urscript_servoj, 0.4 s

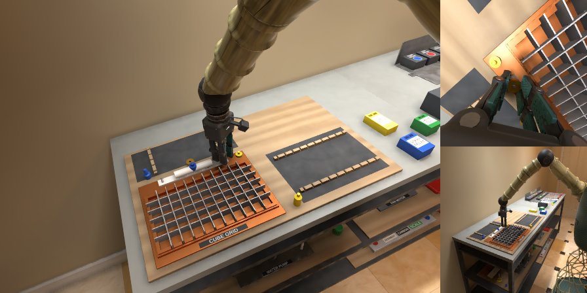R joints 133 -15 -8 96 26 -40 152, 794 -162 911, 1 0 -100, -22 98 0, 23. Torso joints 618. Base. Camera 340 217 1490, 57 -47 -68, -69 -71 -9
servoj([2.3265, -0.2639, -0.1454, 1.6728, 0.4507, -0.7050, 2.6612])
rq_move(202)
set_torso([0.618])
set_base([0.000, 0.000, 0.0000])

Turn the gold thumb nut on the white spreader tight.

servoj([2.3254, -0.2612, -0.1372, 1.6683, 0.4325, -0.7111, 2.6337])
rq_move(167)
set_base([0.000, 0.000, 0.0001])
